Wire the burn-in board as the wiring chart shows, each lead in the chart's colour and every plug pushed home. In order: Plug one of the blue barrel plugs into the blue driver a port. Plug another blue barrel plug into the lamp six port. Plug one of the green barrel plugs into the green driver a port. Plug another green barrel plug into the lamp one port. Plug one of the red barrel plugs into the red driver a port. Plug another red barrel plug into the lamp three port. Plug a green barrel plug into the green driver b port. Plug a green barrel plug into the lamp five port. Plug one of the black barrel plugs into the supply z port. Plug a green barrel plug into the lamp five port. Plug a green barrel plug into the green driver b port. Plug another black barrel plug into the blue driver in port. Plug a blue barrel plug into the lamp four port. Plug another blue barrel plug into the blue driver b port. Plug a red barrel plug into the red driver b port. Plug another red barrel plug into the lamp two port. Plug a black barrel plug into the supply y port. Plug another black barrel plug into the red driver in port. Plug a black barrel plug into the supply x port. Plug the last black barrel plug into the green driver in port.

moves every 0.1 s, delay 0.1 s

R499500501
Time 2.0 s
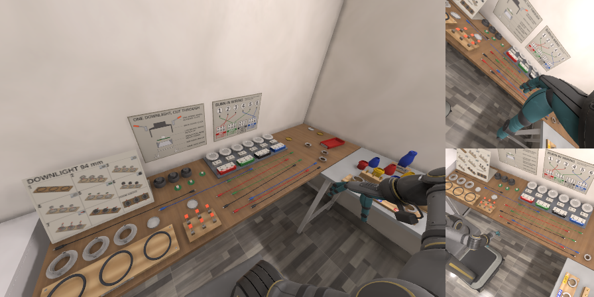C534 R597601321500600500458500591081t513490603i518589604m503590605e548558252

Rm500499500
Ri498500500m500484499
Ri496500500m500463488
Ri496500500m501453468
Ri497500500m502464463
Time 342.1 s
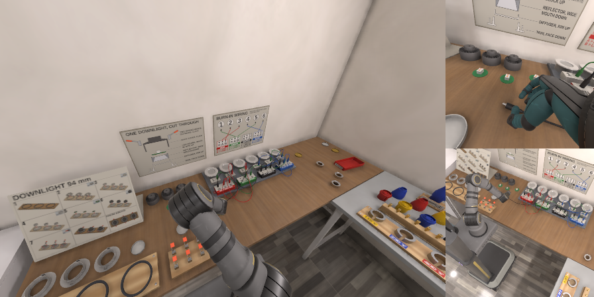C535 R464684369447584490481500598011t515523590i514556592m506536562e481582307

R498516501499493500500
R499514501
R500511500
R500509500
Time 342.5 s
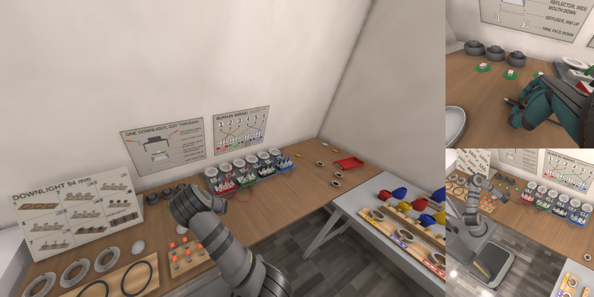C535 R463688368447584486475501597011t515523590i514556592m506536562e479586309

R500506500
hold
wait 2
Rt500504500i501495500
hold
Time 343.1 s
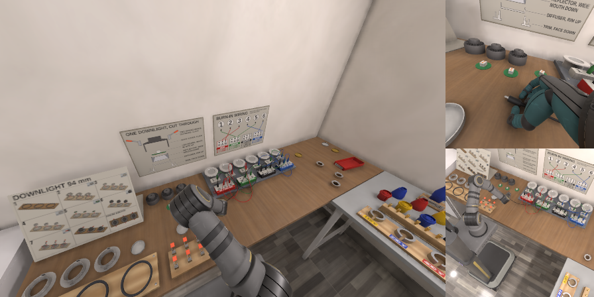C535 R463690369447584486475500597011t515523590i514556591m506536562e479588310

hold
R501501500t499503500i500496500
Ri500496500
Ri500496500
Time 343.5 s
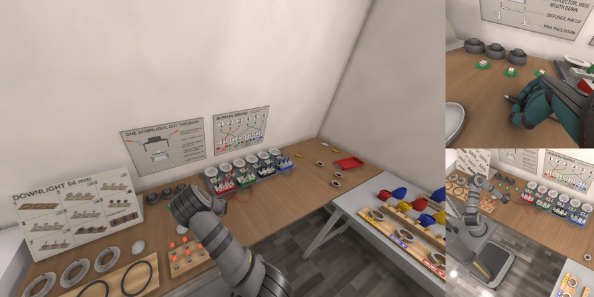C535 R463690369447584486475500597005t515526590i515551591m506536562e479588310

Rt500498500i500501500
Rt500505497i501495497m500500499
Rt501512494i502489493m500500497
Rt501516491i503485490
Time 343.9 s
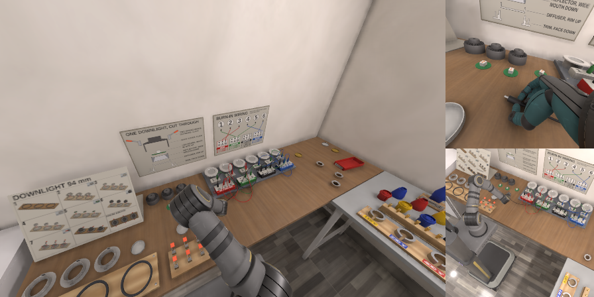C535 R464690369447584486475500597003t515527590i516549591m506536562e479588310

R500498500t501511495i501489494m500500497
R500493500t501513494i499487493m500500497
R500487501t501512495i501488494
R501481501t502507497i501492496m500500497
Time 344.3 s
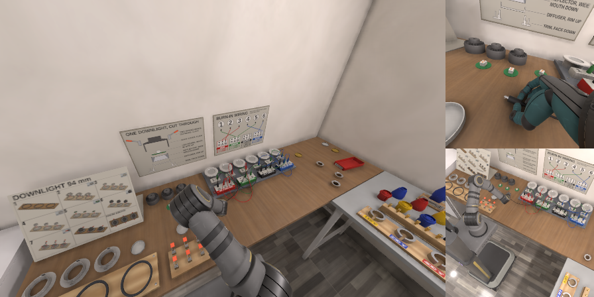C535 R464690369447584486475501597001t515529589i516547591m506537558e479588310

R501476500i500493496
R501472500m500500497e506479488
R500474500t501507497
R500482500
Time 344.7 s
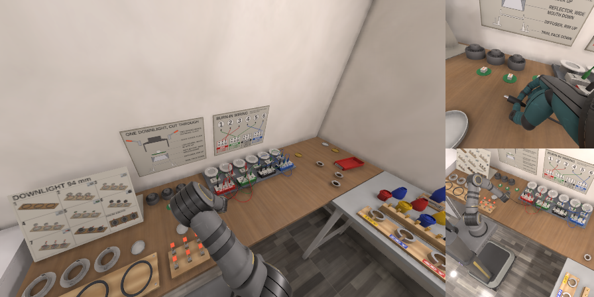C535 R463683368447584486475500597001t515528590i515547591m506537555e481582307

Rm500501498
hold
hold
hold
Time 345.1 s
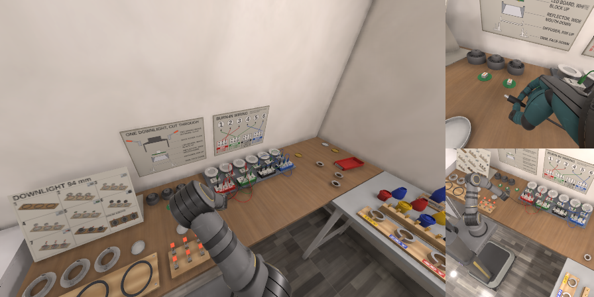C535 R464679369447584486475500597001t516528590i516547591m506537553e482579306

R503488502505497497500
R505477503510493493500
R510468506514490489500
R516466508516488487500
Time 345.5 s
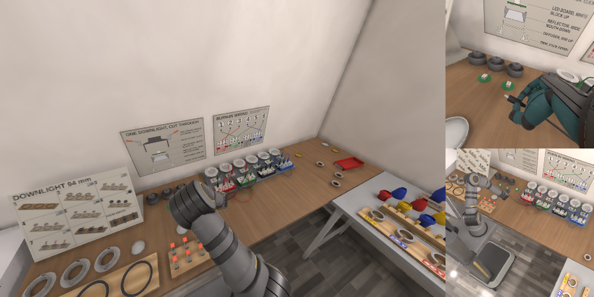C535 R464675369451587489471496596001t516528590i516547591m506538553e482577303

R522467511517488485500
R526469513517487485500e508486486
R529472516517487485500
R530476517517487486500
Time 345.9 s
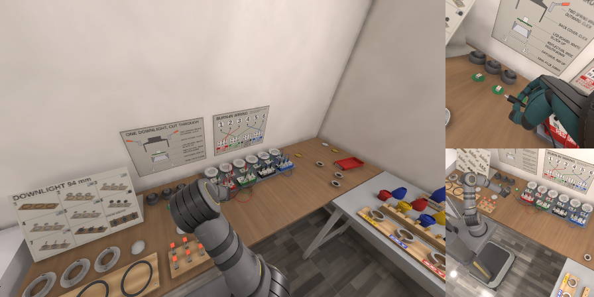C535 R471666373466594500457485589001t516528590i516547591m506538553e486571299

R531478519518488486500
R533480519518488486500
R533482520518488485500
R534484521517487485500
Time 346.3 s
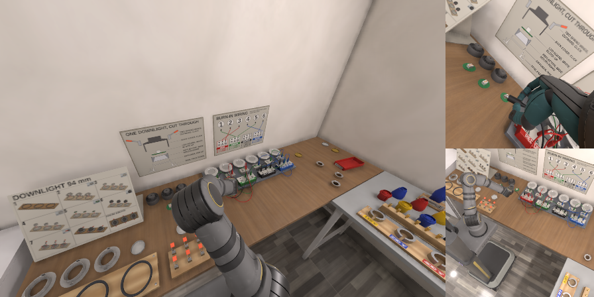C535 R481659379480597515443476578001t516528590i516547591m506538553e488569298

R534485521517487485500e499505509
R534486522517487485500
R534488522518488485500t501509496i502492495
R534489523518488486500t501510495i502490494
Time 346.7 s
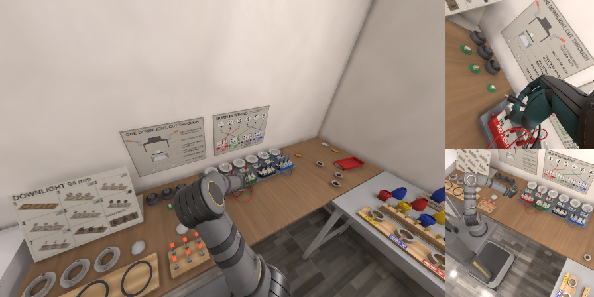C535 R492654386492595530428474565001t516528590i516547591m506538553e488570300

R534490524518488486500t500508496i501492495
R534491525518487486500t501510495i501490494
R533492525518487485500t501512494i502489493e503515522
R533492525518487485500t502514493i503487492e504517523
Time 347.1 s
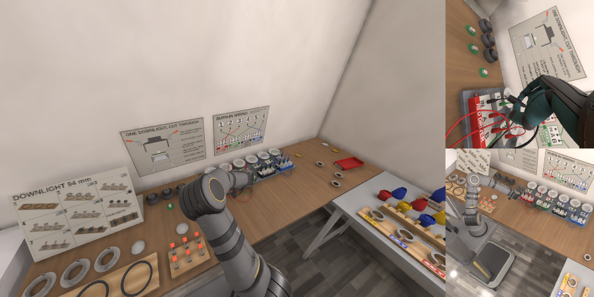C535 R503651394501588548417474549001t515529590i516547591m506538552e489573305

R533493526518488485500t502515492i503486491
R532494527518488485500t502516491i504485490
R532496528517488486500t502517490i504484489
R531497528517487486500
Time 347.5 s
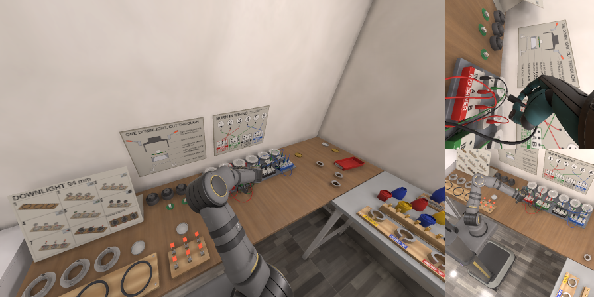C535 R513648403507576564407481533001t516529590i516546591m506538552e491578313

R530499529518487486500
R529501530518488486500
R528507532517489486500
R526515534515490488500e521534529
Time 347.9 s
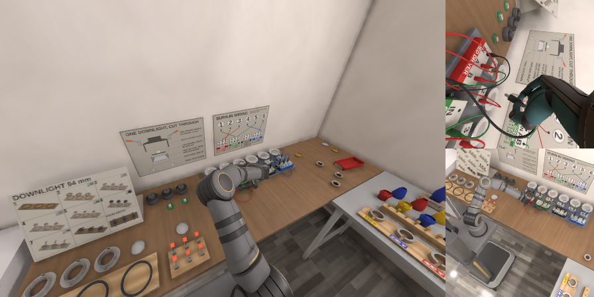C535 R522647411508562578402491517000t516529590i516546591m506538552e495584321

R521530531511493491500e521539528
R516544525506496495500e520541525
R509549515e515537519
R505546508
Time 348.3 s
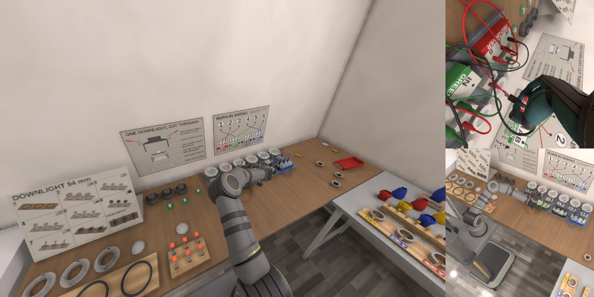C535 R529656421507552585400499508000t516529590i516546591m506538552e501595329

R501537503
R500528501t501513493i503487492
R500518500t500509496i502491495m500501499
Rt500507497i502492496
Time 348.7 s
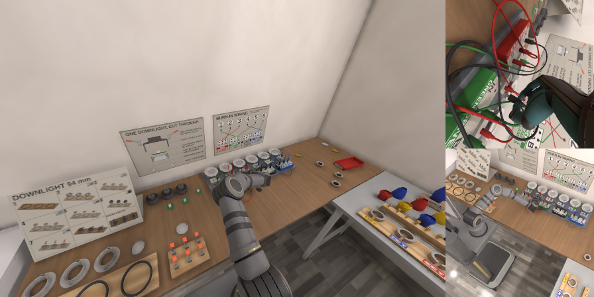C535 R529668422507552585400499508000t516529590i516547591m506538552e504603333

hold
Rm500500501
hold
hold
